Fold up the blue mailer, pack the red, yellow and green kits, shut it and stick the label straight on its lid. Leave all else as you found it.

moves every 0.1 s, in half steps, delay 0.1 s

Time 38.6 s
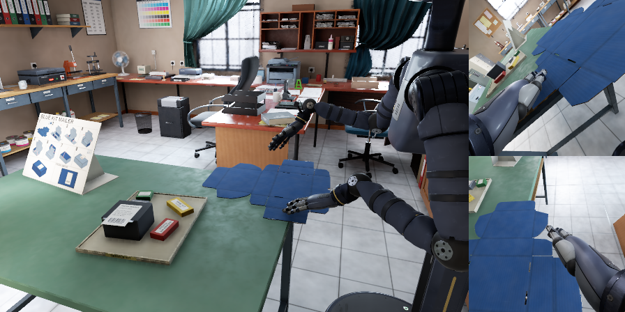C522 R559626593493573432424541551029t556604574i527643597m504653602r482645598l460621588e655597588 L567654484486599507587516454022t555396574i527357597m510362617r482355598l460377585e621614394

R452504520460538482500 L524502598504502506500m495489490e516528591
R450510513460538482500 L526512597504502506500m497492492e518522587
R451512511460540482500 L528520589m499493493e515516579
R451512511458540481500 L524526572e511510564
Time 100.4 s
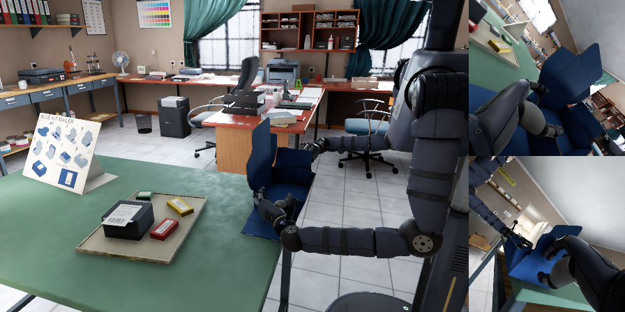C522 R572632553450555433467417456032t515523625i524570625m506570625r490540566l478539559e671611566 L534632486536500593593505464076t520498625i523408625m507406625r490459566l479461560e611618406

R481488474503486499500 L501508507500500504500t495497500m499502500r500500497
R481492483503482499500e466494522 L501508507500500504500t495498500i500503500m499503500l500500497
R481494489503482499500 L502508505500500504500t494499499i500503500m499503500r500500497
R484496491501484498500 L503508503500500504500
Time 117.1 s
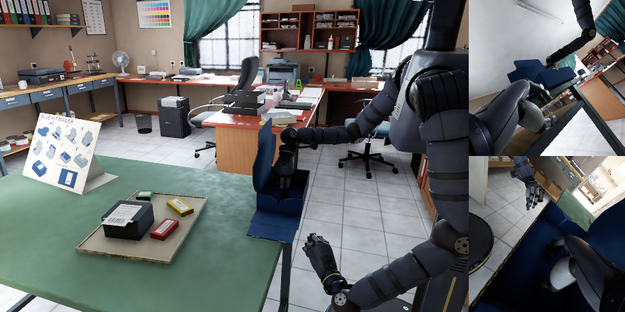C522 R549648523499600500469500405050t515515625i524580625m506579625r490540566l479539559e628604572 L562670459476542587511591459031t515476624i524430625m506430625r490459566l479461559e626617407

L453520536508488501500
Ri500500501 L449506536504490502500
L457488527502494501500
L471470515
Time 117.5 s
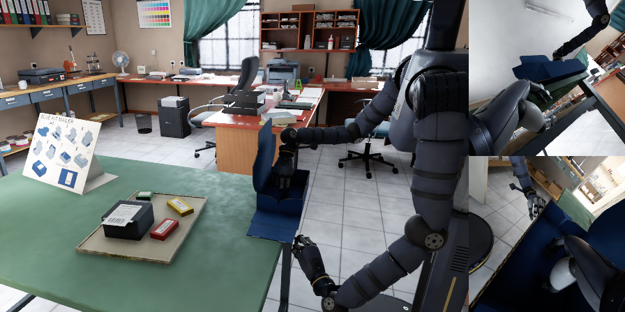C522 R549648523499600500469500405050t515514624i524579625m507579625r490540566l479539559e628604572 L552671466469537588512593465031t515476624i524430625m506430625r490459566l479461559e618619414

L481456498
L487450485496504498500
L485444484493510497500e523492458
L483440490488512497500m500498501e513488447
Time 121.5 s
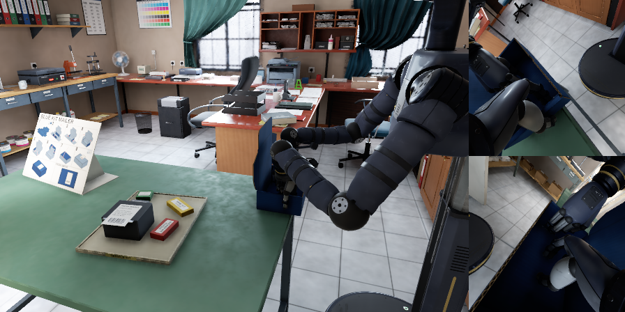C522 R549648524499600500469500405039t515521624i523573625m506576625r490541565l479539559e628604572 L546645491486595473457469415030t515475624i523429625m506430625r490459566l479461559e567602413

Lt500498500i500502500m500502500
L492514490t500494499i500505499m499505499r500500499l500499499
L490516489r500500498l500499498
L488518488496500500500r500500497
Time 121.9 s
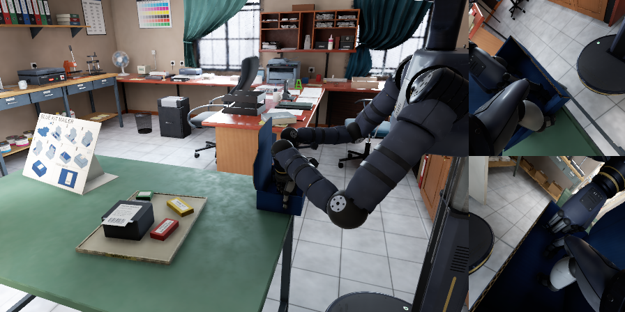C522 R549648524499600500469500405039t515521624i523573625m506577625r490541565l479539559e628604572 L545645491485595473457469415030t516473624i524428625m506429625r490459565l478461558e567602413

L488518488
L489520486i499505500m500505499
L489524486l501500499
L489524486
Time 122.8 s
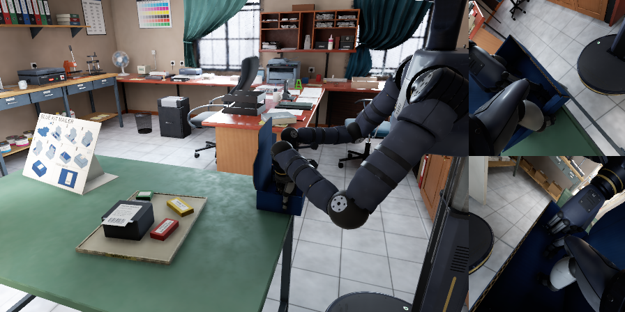C522 R550648524499600500469500405039t515522624i523573625m506577625r490541565l479539559e628604572 L545646491485595473457470415030t516472624i524428625m506429624r490460563l479460557e568602413

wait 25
L490520484498500499500
L490516484502498496500
L490512484505498494500
L490508484510498493500
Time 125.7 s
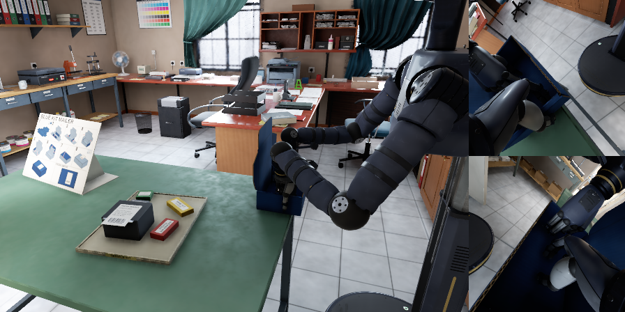C522 R549648524499600500469500405039t515522624i523573625m506577625r490541565l479539559e628604572 L545646491487596476457473414029t516471624i524427626m506428625r490460563l479460557e568603411

L491504485512498492500m500506499
L492500488512498492500m500507499
L493498492509498495500
Lt501497499i500506499
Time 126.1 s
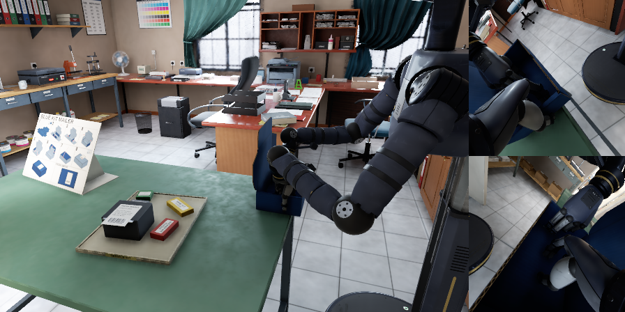C522 R549648523499600500469499405039t516523623i523575625m506578625r490541565l479539559e628604572 L545645490492599485457483412027t515471624i523428626m506431625r490459564l479460557e570603408

Lt501494499i500507499m500506499r500500498
Lt501492498m500506498l500500499
Lt501491498i499508499m500507498
L495502496i499508498
Lt501490497i499509498m500508497r500501498
Lt501489497m500509497l500499499
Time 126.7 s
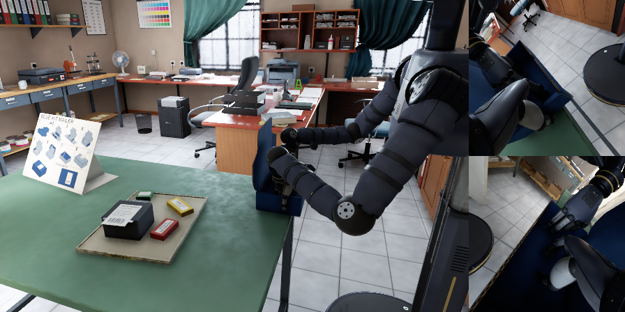C522 R549648523499600499469499405039t516523623i523575625m506578625r490541565l479539559e628604572 L544645490492599485457483411025t516470624i524430626m506431626r490458562l479460556e570603408

Lt501488497i499509498
Lt501486496i499510498m499509497r500500498
hold
Lt501484495i499511497m499510496r500500498l500500499
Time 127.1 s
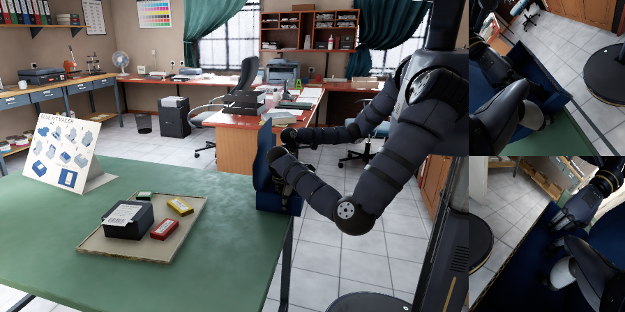C522 R549648523499600499469499405039t516523623i523575625m506578625r490541565l479539559e628604572 L544645490492599485457483411024t516470624i524430626m506432625r490458561l478459555e570603408

R504526506
R504530506 Lt502482494i499512497m500511496r500500498
R504532506 L494500493500500500500t502480493i498513497m500512496l501500499
R506534507 L494500493497500501500
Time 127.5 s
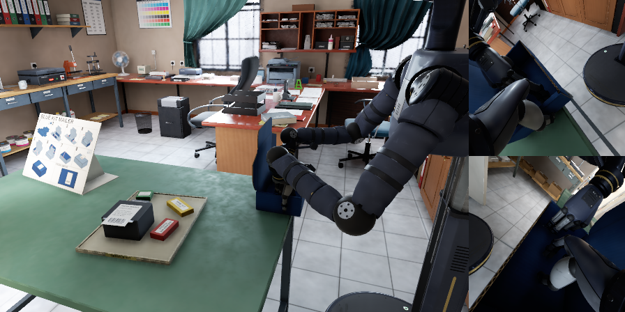C522 R549648523499600499469499405039t516523623i523575625m506578625r490541565l479539559e628604571 L544645489492599485457483411022t516469624i524432625m506433625r490457560l478459554e570603408

R506536507 L493498492495500502500t502478492i498513496m500512495
L493498490494500504500
L492496490492498503500t503478491i499514496m499513495r500501498l500499499
L492496490494498504500t503478491i499514496m499514495
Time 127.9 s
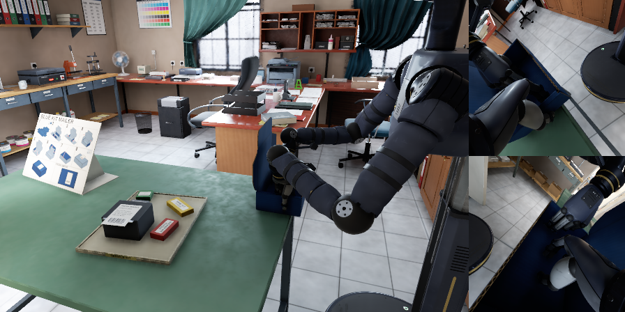C522 R549648523499600499469499405039t516523623i523575625m507578625r490541565l479539559e628604571 L544645489490597480456478413016t515465623i523434625m506436624r490456559l479459553e569602409

L492494490497500503500t503477491i498514496r500501498l500499499
L493494492497498501500t503477490i498514496m500513495r500501499l500500499
L492494494500498500500t503476489i498513496m500512495
L493494497t504475488i499512496r500501499l500500499
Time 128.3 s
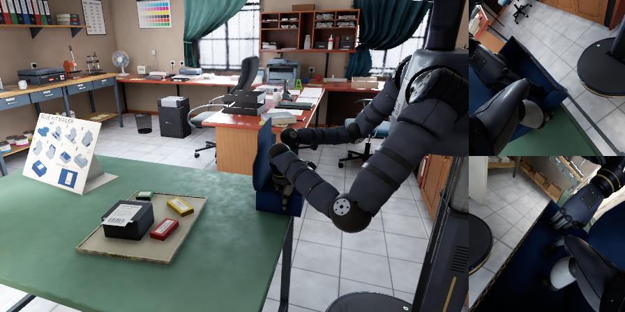C522 R549648523498600499469499405039t516524623i523576625m507579625r490541565l479539559e628604571 L544645487488596475457472414006t515462622i523440624m506442623r490455559l478459552e568602409

Lm499511495
Li498513496
Lt503474488m499512495
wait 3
L493498497502498501500
R505534509 L495502498
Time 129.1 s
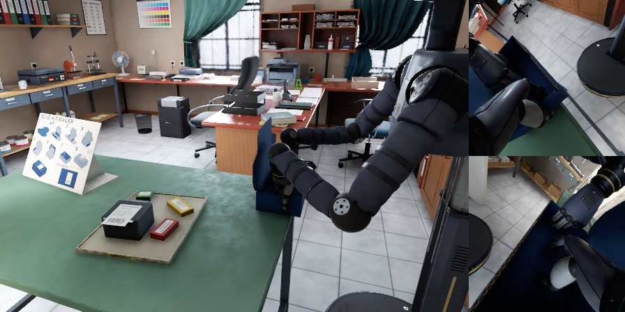C522 R549648523498600499469498405039t516524623i523576625m507579625r490541565l479539559e628604571 L544645487488596476456473414005t515461623i523440625m505442624r489455559l478458551e568602409

R505532509 L495506498499498502500
R505530509 L495512498497500503500
R505528509 L496518498495500502500
R505526509 L496522498495500502500
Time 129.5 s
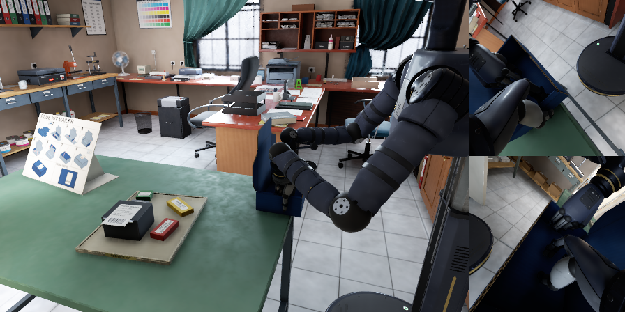C522 R549648523498600499469499405039t516524623i523576625m507579625r490541565l479539559e628604571 L544645487486596474457471415005t515462623i523441625m505443623r489456558l478459551e568602410

L496524498495500502500r500500498
L496524498
L495524496
L495524496496500498500
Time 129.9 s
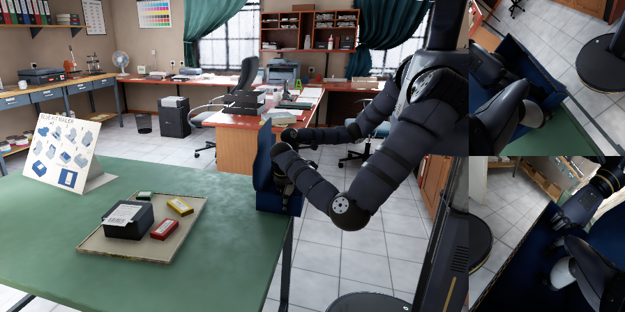C522 R549648523498600499469499405039t515524623i523576625m506579625r490541565l479539559e628604571 L544646488485595472457468415005t515463623i523442624m505444623r490456557l478458551e568602411

hold
hold
hold
Lt502477491i499509497m500508497
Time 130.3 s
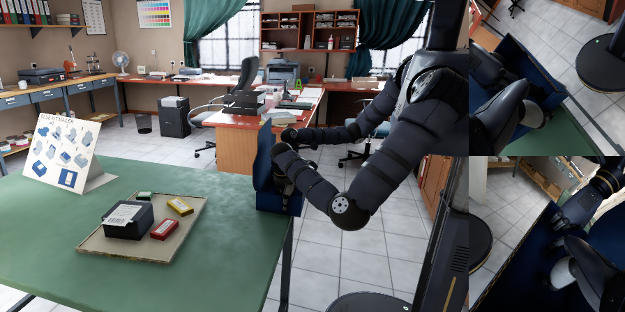C522 R549648523498600499469499405039t515524623i523576625m506579625r490541565l479539559e628604571 L544646488485595472457468415005t516463623i523442624m505444622r490456557l478458551e567602411

L495520496t501491497i500504499m500503499
L495518496t500501500i500499500m500499500
L495514496t500502500i500498500m500498500
L495506496t500503500i500497500m500496500
L496494498503498499500t500504500i500497500m500496500
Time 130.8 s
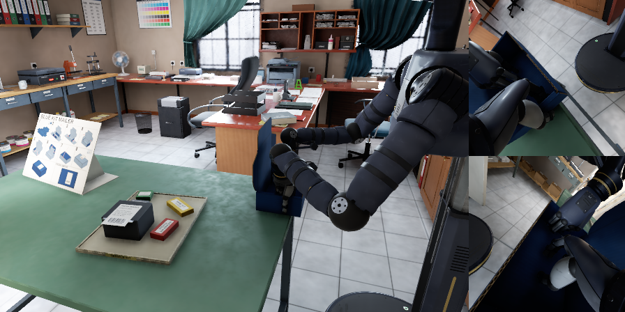C522 R549648523499600499469499405039t516524623i523576625m507579625r490541565l479539559e628604571 L544647487485595471457467416011t516466623i523439624m505442622r490456557l478458551e567602411

L496476500511496496500t500511501i500489501m500488502r500501502l501502502
L496456500518494490500t499510501i500487501m501488503r500503506l501502506
L494436499520492489500i500491501m501492502r500502505l500501504
L493428501519490491500t500493500i501503500m501503501r500503508l500501506
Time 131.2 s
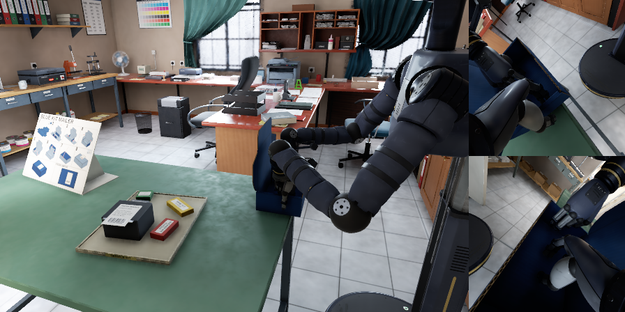C522 R549648523499600499469499405039t516524623i523576625m507579625r490541565l479539559e628604571 L544638487491598480460478411034t515476624i523426625m506429625r490458562l479460556e567601407

L493436501511488494500t500493500i501505500m501504500r500501505
L492454503501486498500t500493500i500505500m500505500
L494478504495488502500t500496500i500505500m500505500
L496494505493490501500t500496500i500505500
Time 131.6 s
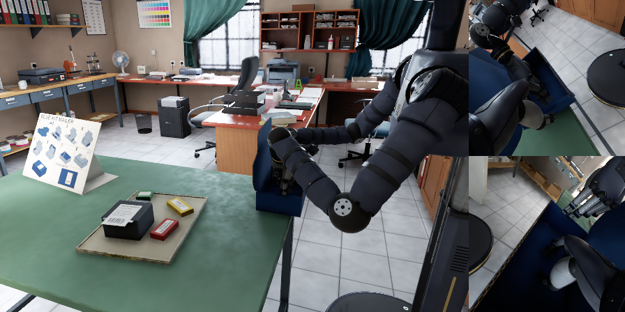C522 R549648523499600499469499405039t516524623i523576625m507579625r490541565l479539559e628604571 L543628487493598483468482407020t515468625i524433625m506435625r490459567l478461559e566599406

L497502503t500496500i500505500m500505500
L497502503497498501500t500496500i500505500m500505500
Lt500496500i500505500m500505500
Lt500496500i500505500m500505500
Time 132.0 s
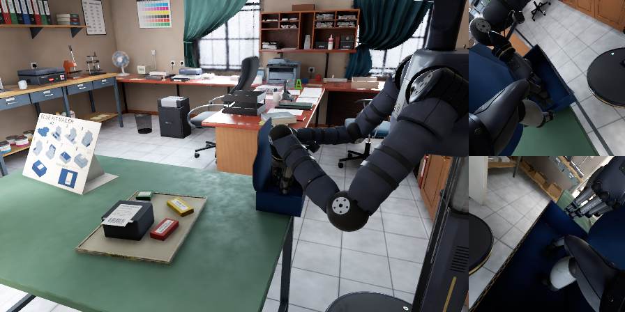C522 R549648523499600499469499405039t516524623i523576625m507579625r490541565l479539559e628604571 L543628487493598480470479407008t515463625i524439626m506441625r490459567l478461559e565599407

Lt500495500i500506500m500505500
Lt500495500i500506500m500505500
Li500506500m500505500
L497504503t500498499i500502499m500501499r500500499
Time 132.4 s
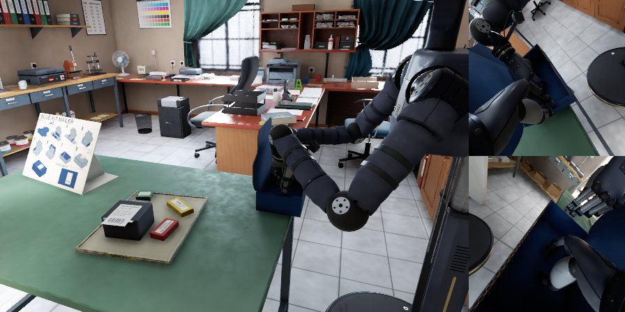C522 R549648523499600499469499405039t516524623i523576625m507579625r490541565l479539559e628604571 L543628487493598480470479407000t516458625i524446626m506447626r490459567l478461559e565599407

L497508501t500490497i499505498m500504498r500500498l501499499
L497512501t502479491i498509496m499509495r500500497l501499498
L497516501t502477490i497510496m499510495r500500497l501500497
L497520503t501488495i498506498m499506497r500500497l501500497
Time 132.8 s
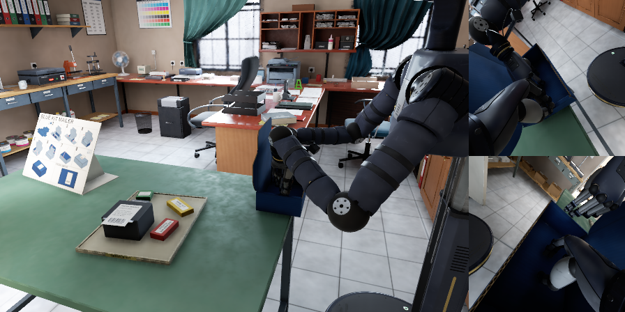C522 R549648523499600499469499405039t516524623i523576625m507579625r490541565l479539559e628604571 L543630487493598480470479407000t515454623i524448625m506449624r490459564l479461557e566600407

L497522503t500498500i499501500m500501500r500500497
L496526500t500499499i501499500m500499500r500500497l500500498
L494530499i501497501r500500497l500500498
L493530497m500499500r500499498l500499499
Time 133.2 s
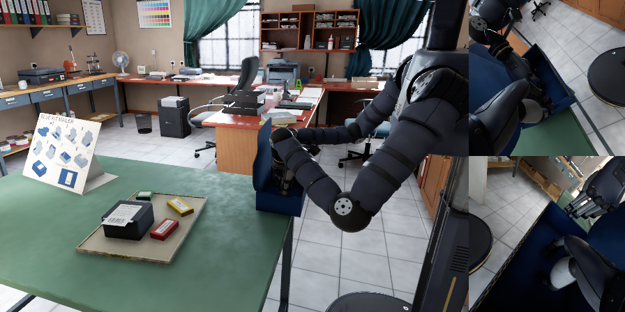C522 R549648523498600499469499405039t515524623i523576625m506579625r490541565l479539559e628604571 L543631488493598481470480407000t514458624i523452623m506450624r490460560l479461554e566600407

Lt501496498i501495502
L492528494496500498500t502485494i500500501m500504498r500499500
Lt504473488i499506498m499509496
Lt505468484i498508496m499512494r500499498l500499499
R505524509 Ll500499498
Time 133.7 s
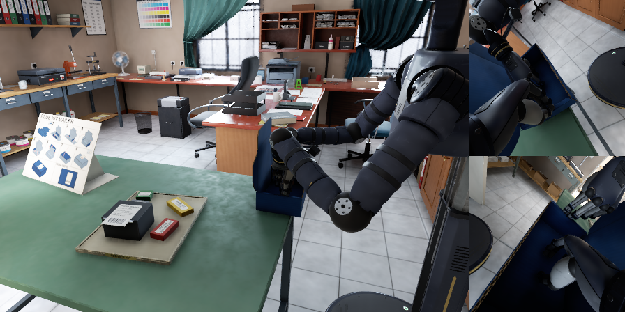C522 R549648523498600499469498405039t515524623i523576625m506580625r490541565l479539559e628604571 L543631489493598481470480407000t513455623i523454622m504451623r490459560l479460554e566600407

R505516509e508496497 L493516492r500499497e509496495
R503498508e508478497 L494500493t504471485l500500498e509480495
R504480506e505464498 L496482494i496509496r500499498e506464496
R501464503e503456499 L499466497l500500499e503458497
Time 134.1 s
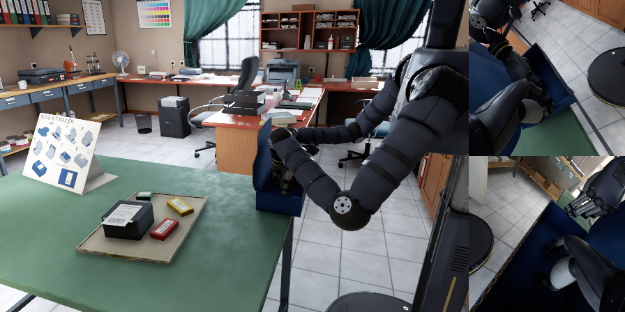C522 R549648524500600500469500405047t515517624i523579626m506579626r490541565l479539559e629601571 L542630488494598480470479407000t517453623i525450624m508451624r490458557l478459551e567596407

R502462501t500498500r500500501l500500501e500460500 L503464499i495512495e503460499
R502476501e500474500 L503478499e503476499
R500494500
Lt502474486
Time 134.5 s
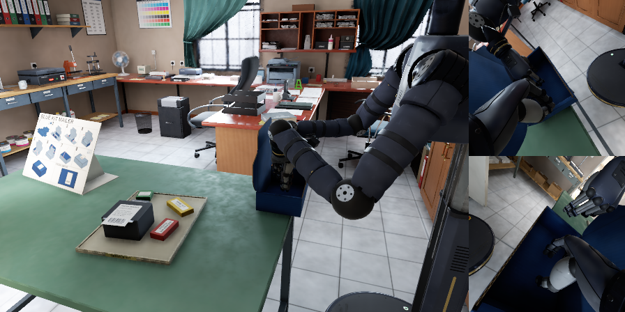C522 R550641524500600500469500405049t515514625i523579626m506579626r490541566l479539560e629595571 L543624487493598480470479407000t517453623i525450625m508451624r490457556l478459551e568591407

Lt502479489i496509496m497508495r499499498l500499499
Lt501487494i497505498m497504498l500499498
Rt500502500i501498500m500498500 Lt501493496i499502499m498502499
R505488504503500499500t500505500i501495500m500494500 L500504500505502498500t501498497i500499500m499498500r500501500l500501500
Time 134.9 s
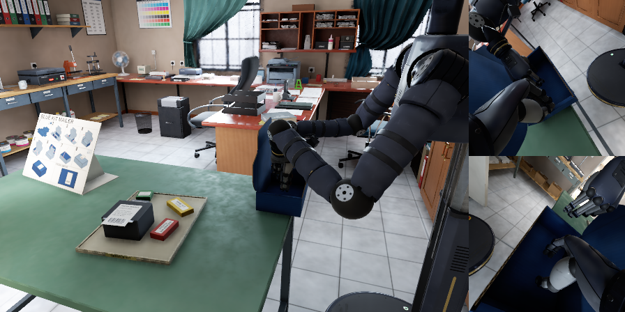C522 R550642524500600500469500405050t515514625i523579626m506579626r490541566l479539560e629595571 L542624487493598480470479407000t515453623i524449625m505450624r490456554l478458549e567591407

R511474509505500498500t500505500i500495500 L497512501510506498500t501510500i502491501m499489502r501504503l501502503
R521456527505500498500t500505500i500494500m500494500 L498518499513510495500t500521501i501484501m500483502r501503510l501503509
R531440547505500498500t500505500i500495500m500495500 L498518499513512495500t500523502i501484501m499486501r500502510
R537444565507496499500t500504500 L500512500509508495500t500515501i500489500m501489500
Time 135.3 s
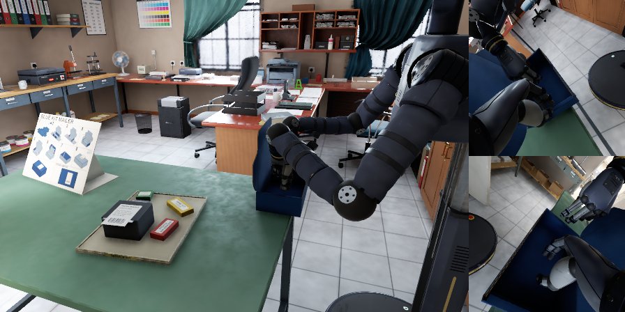C522 R553635528501600504469504405037t515520625i524572626m506572626r490541566l479539560e632592577 L542627488495599488464487407015t516467623i526437626m504437626r491460561l478461555e569592405

R536460576508492497500t500501499m500498499 Li499495500r500499503l500500503
R529486568506490496500t500506499i499496499m500497499r500500499l500500499 L500506500t500501500r500500502l501500502
R518510548505490498500t499501500i500497500m500498500r500499500l501500500 L500514500t500498500i499503500m501502500r500500501
R511532525t499503500i500495500m500496500 L500528500t500496501i499506500m501505500
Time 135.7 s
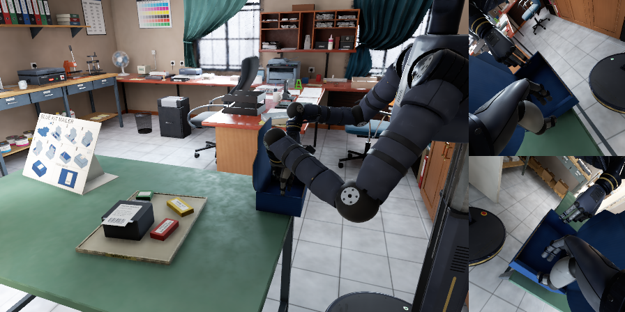C522 R560628543502600509474509404028t515525624i523568625m506568625r490541566l478539559e637588585 L542628488496599490462490408032t516477624i525430626m505430626r490460566l479461559e570592405

R503542508503496499500t500503500i500496500m500496500 L500540500i499506500
R502540501t500504500i500495500m500495500 L500540500t499497501i499507500m500506500
R501530498t500504500i500495500m500495500 L500530500t499496500i500507500m500506500
R500518500t500504500i500495500m500495500 L500516500502500501500t499495500i500507500m500506500
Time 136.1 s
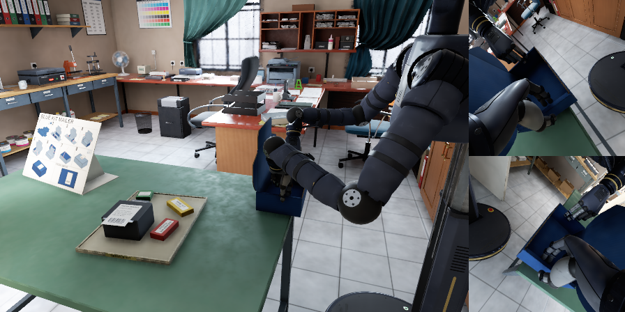C522 R561636545502599510477510403020t515528624i524563625m506563625r490540566l479539560e638589584 L542636488497599490462489408021t515473625i524438626m506436626r490460566l479461560e572593405

Rt500504500i500495500m500495500 Lt500495500i500507500m500506500
R500502500t500504500i500495500m500495500 Lt500495500i500502500m500506500
Rt500504500i500500499m500495500 Lt500495500i500501499m500506500
R497498501t500504500i500500499m500500499 L496498498t500494500
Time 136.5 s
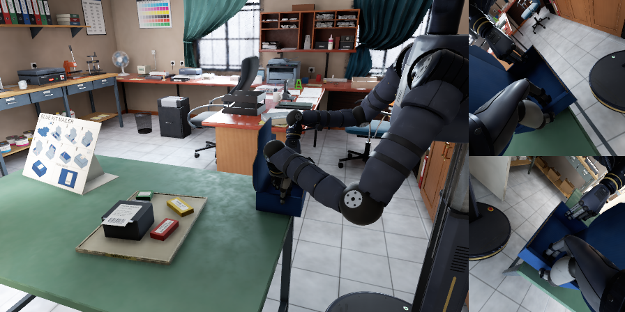C522 R561637545502599510477510403010t515533624i524558626m506558626r490540566l479539560e638589583 L542637488496600491462490408009t515467625i524442627m506443626r490460566l479461560e572594405

R494490504t500504500m500501499 L491492500t500496500m500501499
R484476506500502500500t500504500 L481476503t501494498i499506498m500505497r500500499l500500499
R474462508t500504500 L473462507t501488495i498510497m499509495r500500497l500500498
R469452510t500503499i499498499m500498499 L467452509500502500500t502483493i498512496m499512494l501500497
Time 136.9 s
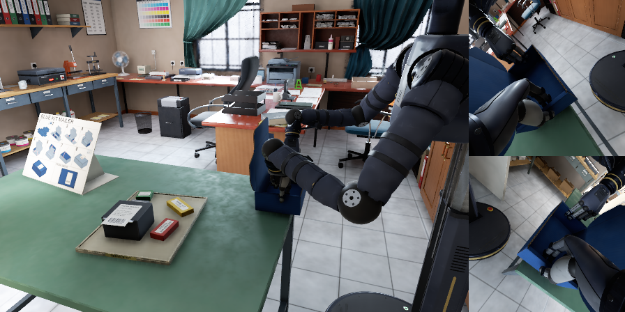C522 R558634545502599510476510403008t515536624i524560625m507559625r490540566l479539560e634588584 L539634489496600491462490408007t515465625i524443626m507443626r490460566l479461559e569592406

R467448509500502500500t501508497i499494498m499494498r500501498l500500498 L465448510i498510497m499510495r500500497
R471454507t501514494i498491497m499491496r500500497 L468454508r500500497l501500497
R478466505t501515494i498491497l500500497 L476466505r500500497
R489480504r500500497 L488480503r500500497l500500498
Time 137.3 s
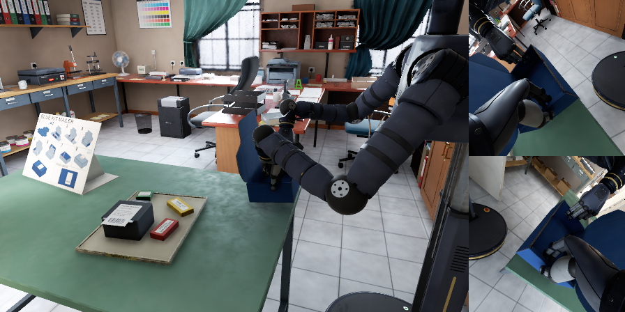C522 R552624547502599510475510404005t515538624i524559625m506558625r491540564l479539558e628585584 L532624491496600491461490408005t515465624i524444626m506445626r490460562l479461556e563588410

R497492503r500500497l501500498 Lr500500497l500500498
Rl501500498
Rr500500497l500500498 Lr500499498l500499498
hold
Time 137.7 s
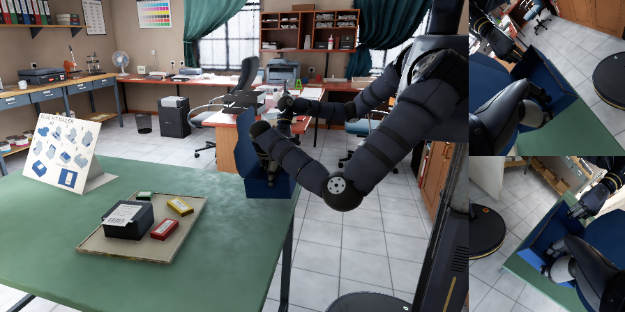C522 R551622547502599510475510404005t515538624i523559625m506558625r491540560l479539555e627584584 L532622491496600491461490408005t515465624i524444626m506445626r491460558l479461553e563588410

Rr499500497l500500498 B500500503
Lr499499499l500499499 B500500512
B500500523
R499498497r500501499l500501499 L500500496 B500500535
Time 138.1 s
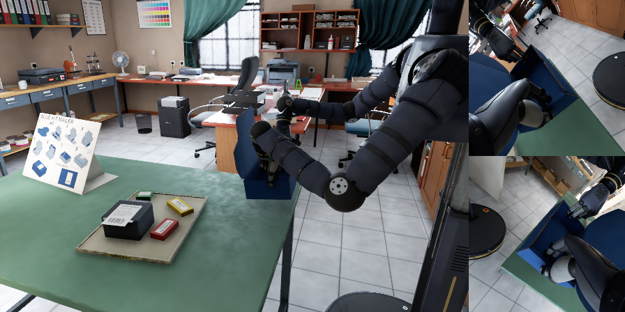C522 R548622544502599510478510403005t515538624i523559625m506558625r490540558l479540553e624584583 L531622487497600491464490407005t515465624i524444626m506445626r490459557l478459552e565588408

Lr500499499l500499499 B500500544
L498500495 B500500553
R501500498r500501499l500501499 B500500561
B500500568
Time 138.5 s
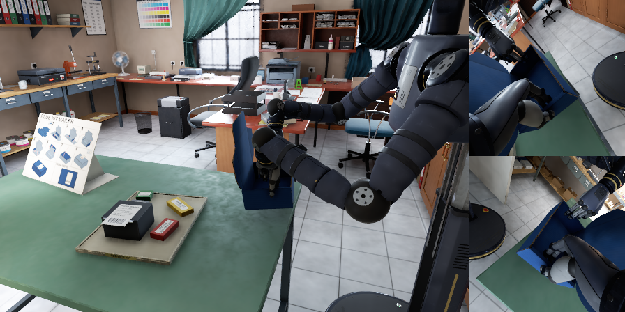C522 R539622527500599510493510401005t515538623i523559625m506558625r490541557l478541552e607584578 L530622468498600490479490403005t515464624i524444626m506445626r490458556l478458551e576588395

B500500573
Rr500502499l500501499 B500500577
L502500496 B500500580
B500500582
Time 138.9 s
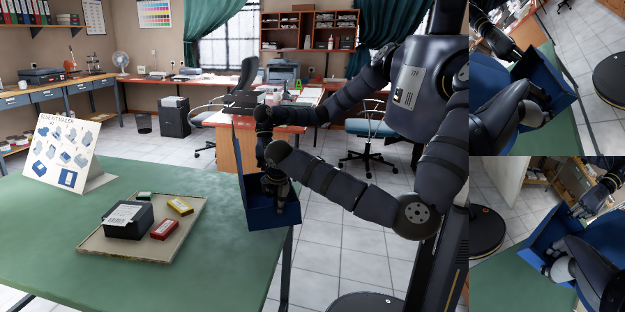C522 R529622500498599510516510402005t515538623i523559625m506558625r490542556l478542551e585584565 L534622441500600490501490400005t515464624i524444626m506445626r490458556l478458551e595588379

R500498500 B500500581
B500500579
B500500576
B500500571
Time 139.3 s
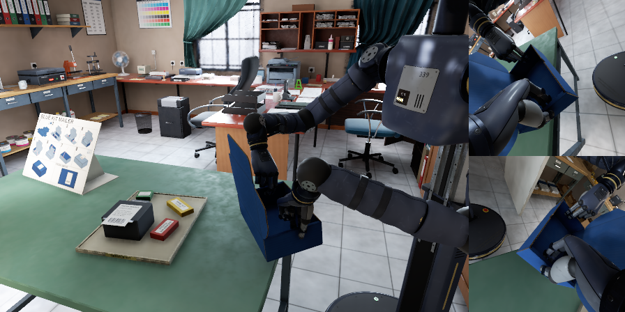C522 R526622470496599509538510408005t515538623i523559625m506558625r490543556l478542551e565584546 L545622414502600491524490403005t515464624i524444626m506445626r490458556l478458551e619588368

B500500565
B500500557
L499498502 B500500549
R498500504 B500500539
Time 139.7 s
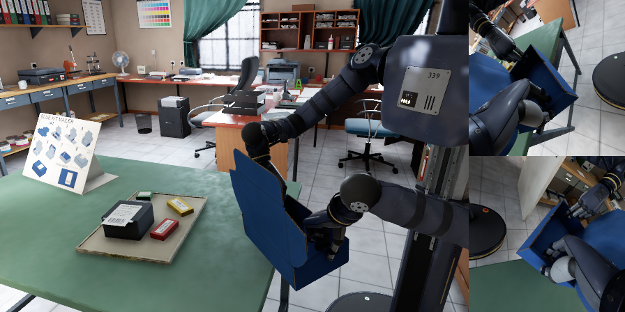C522 R528622448494599509554510416005t515538623i523559625m506558625r490543556l478542551e553584530 L557622396504600491541490409005t515464624i524444626m506445626r490458556l478458551e637588364

B500500529
B500500518
R500500504t500513495 L498500504498502499500
B508500501
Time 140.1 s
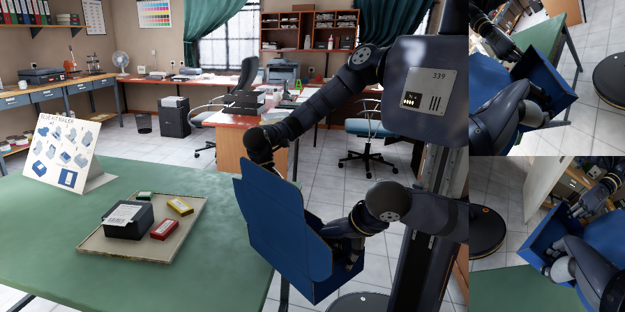C522 R530622441494599508559510420005t515538623i523559625m506558625r490543556l478542551e550584524 L561622390505600491546490412005t515465624i524444626m506445626r490458556l478458551e643588364

R498500504 Lt501482493m500508496r500499499 B521500499
B536500499
B548500499
B556500500
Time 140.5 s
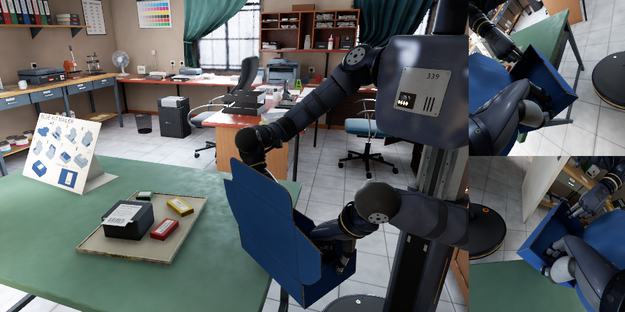C522 R519622435493599508558510420005t515538623i523559625m506558625r490543556l478542551e539584518 L550622384504599491545490412005t515464624i524444626m507445626r490457556l478458551e631588357

B560500500
B559500500
B554500500
B545500500
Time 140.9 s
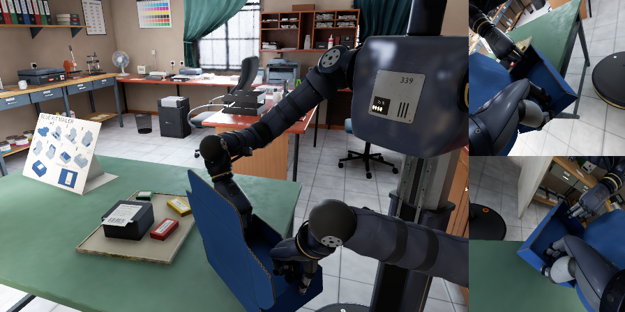C522 R497623422494599508559510420005t515538623i523559625m506558625r490543556l478542551e517584505 L528623371505599491546490412005t515464624i524444626m507445626r490457556l478458551e610588344

B533500500
B518500500
B505500499
B499500493
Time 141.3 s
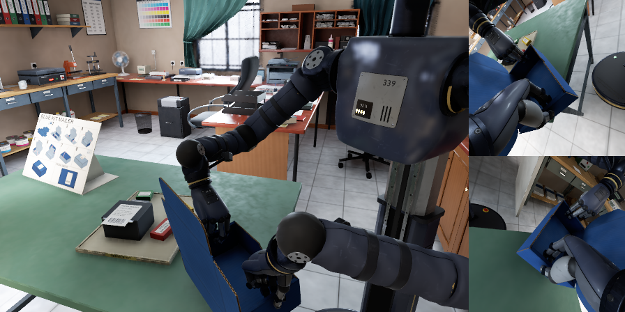C522 R488623417494599508559510420005t515538623i523559625m506558625r490543556l478542551e509584500 L519623366505599491545490411005t515464624i524444626m507445626r490457556l478458551e602588340

B499500485
B500500476
B500500469
R495502502 B500500461
